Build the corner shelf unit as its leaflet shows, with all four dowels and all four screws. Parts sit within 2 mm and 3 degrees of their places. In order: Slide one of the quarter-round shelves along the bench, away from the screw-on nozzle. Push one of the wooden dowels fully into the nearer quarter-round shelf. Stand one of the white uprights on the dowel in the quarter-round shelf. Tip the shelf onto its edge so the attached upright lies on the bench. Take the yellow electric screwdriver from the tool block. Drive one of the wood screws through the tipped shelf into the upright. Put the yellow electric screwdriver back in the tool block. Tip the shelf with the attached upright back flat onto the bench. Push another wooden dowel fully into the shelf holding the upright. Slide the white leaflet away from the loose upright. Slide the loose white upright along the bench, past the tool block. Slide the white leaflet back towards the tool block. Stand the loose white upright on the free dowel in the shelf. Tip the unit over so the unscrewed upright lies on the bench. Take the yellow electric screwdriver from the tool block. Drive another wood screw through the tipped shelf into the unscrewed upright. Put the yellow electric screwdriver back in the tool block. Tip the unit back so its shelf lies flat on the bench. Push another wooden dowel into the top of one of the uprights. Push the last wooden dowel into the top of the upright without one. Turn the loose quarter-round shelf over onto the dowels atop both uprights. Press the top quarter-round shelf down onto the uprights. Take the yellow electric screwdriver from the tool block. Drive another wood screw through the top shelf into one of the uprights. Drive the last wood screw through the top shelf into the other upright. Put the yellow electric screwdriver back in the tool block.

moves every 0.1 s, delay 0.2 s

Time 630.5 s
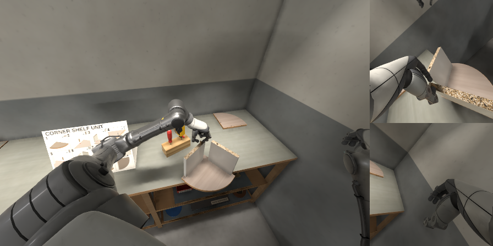C539 R643589323535590527545459579048t513519634i525583635m507583636r489584631e612622235 L520626369506600501400506495006t517465622i518433624m507453580r489457571e417610338 E536539

L508495498
L514498498
L511501499
L504502499
L500502498
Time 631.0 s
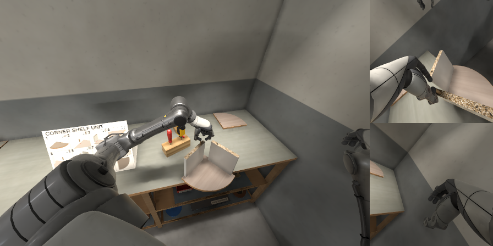C539 R643589323535590527545459579048t513519634i525583635m507583636r489584631e612622235 L524623368506600501400506495006t517465622i518433624m507453580r489457571e421609340 E536539

L499500498
hold
hold
L500500499
L500502499
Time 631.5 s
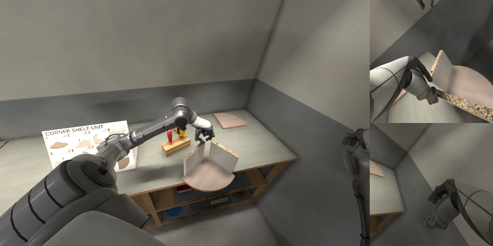C539 R643589323535590527545459579048t513519634i525583635m507583636r489584631e612622235 L524624368506600501400506495006t517465622i518433624m507453580r489457571e421609340 E536539

L500504499
L500507499
L501508499
L501509499
L501511499t500500502
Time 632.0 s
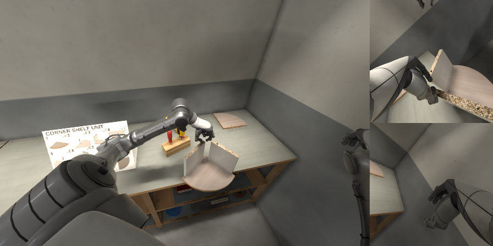C539 R643589323535590527545459579048t513519634i525583635m507583636r489584631e612622236 L524626369506600501400506495006t517465621i518433624m507453580r489457571e421610340 E536539

L501513499
L501514499
L501515499t500500503
L501516499
L501517499t499501505
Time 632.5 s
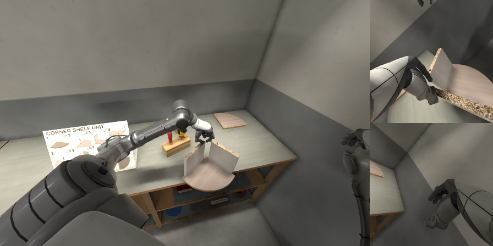C539 R643589324535590527545458579048t513519634i525583635m507583636r489584631e612622236 L525628369506600501400506495006t517465620i518433624m507453580r489457571e421611340 E536539

L502517499
L502517499
L502518499
L502519499t499501506
hold
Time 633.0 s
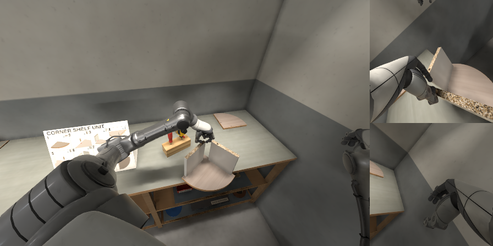C539 R644589324535590527545458579048t513519634i525583635m507583636r489584631e612622237 L525629370505600502400505495006t517465620i518433624m507453580r489457571e422611341 E536539

L502519499
hold
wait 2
L501509499t498507506i499496500
L501499499499500498500t497512506i499492500
L501487499499500495500t497518504i499489499
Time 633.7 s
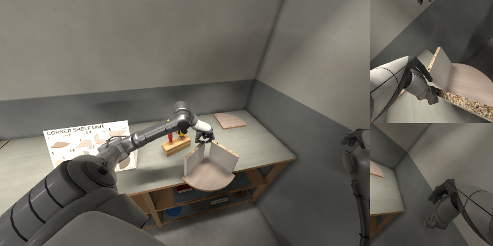C539 R644589324535590527545458579048t513519634i525583635m507583636r489584631e613622237 L525629370505600501400505495006t517465621i518432624m507453580r489457571e422611341 E536539

L498475499500500491500t497522501i499489499
L495467498500500486500t497518501i499489503
L494468497500500483500t498508503i499489507
L496473498500500483500t499504505i500491508
L498479499500500486500t500499503i500495505e495510489
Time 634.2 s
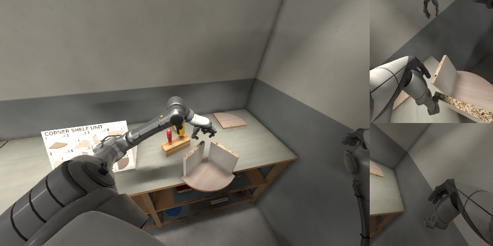C539 R643589323535590527545459579048t513519634i525583635m507583636r489584631e612622235 L524618368520598500402519495038t513489626i516416625m507453580r489457571e418610338 E536539

L500488500500500492500e500507493
L500496500t500499500
Lt500500501
hold
hold
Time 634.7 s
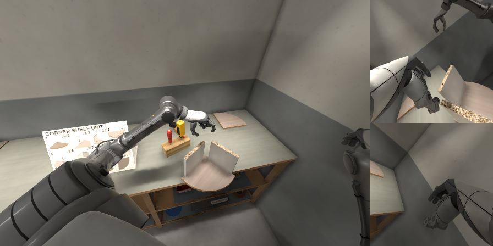C539 R643589323535590527545459579048t513519634i525583635m507583636r489584631e612622235 L524611369535594501407535495041t513489630i516409632m507453580r489457571e414613333 E536539

hold
hold
L501500498
hold
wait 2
B503501501
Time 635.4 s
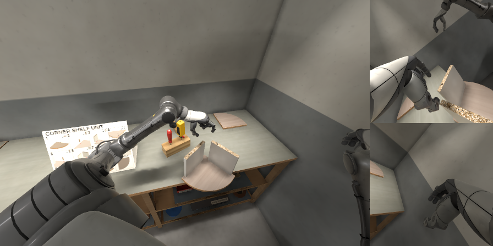C539 R643589323535590527545459579048t513519634i525583635m507583636r489584631e612622235 L524611369535594501407535494042t512489631i516409632m507453580r489457571e414613333 E536539

B513503504
B525506508
B532507510
B529507509
B517504506
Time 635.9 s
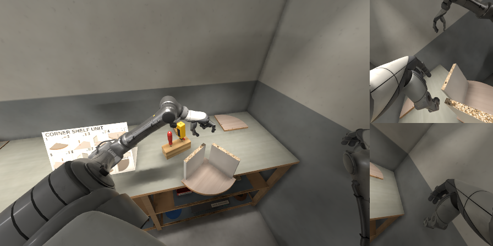C539 R644589324535590527545458579048t513519634i525583635m507583636r489584631e612622236 L525611370535594501407535495042t512489631i516409632m507453580r489457571e415614335 E536539

hold
hold
hold
hold
hold
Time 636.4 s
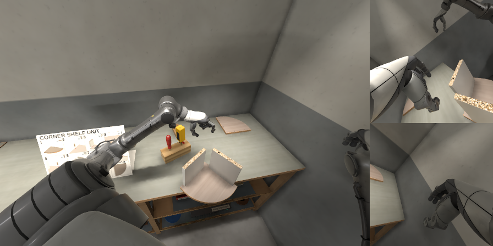C539 R643588322535590528545458579048t513519634i525583635m507583636r489584631e612622236 L524611368535594501407535495042t512489631i516409632m507453580r489457571e414614334 E536539

hold
hold
hold
hold
L500499500
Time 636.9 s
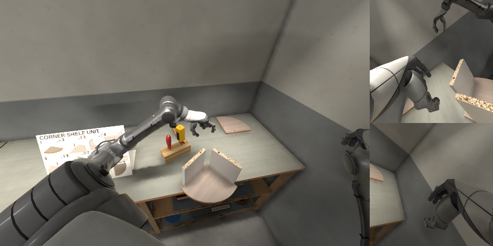C539 R643589323535590527545459579048t513519634i525583635m507583636r489584631e612622235 L524611368535594500407535494042t512489631i516409632m507453580r489457571e414613333 E536539

L497500508500498501500t501497496i500504496
L492500517499496502500t502494493i500507493
L486500528499493503500t502491492i500509492
L481500537499490504500t502490495i501509495
L478500543499488504500t502491498i501510498
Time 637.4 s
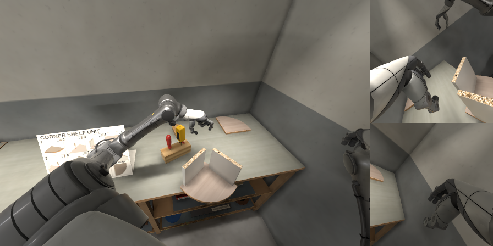C539 R643589323535590527545459579048t513519634i525583635m507583636r489584631e612622235 L522611374533594501406533490034t514484626i516415627m507453580r489457571e414612334 E536539

L477500546499488504500i501510500
L477500548499488505500
L478500548499487505500t501497500i501505500e506489512
L477500547499487505500t501496500i501504500e508490512
L477500547499487505500
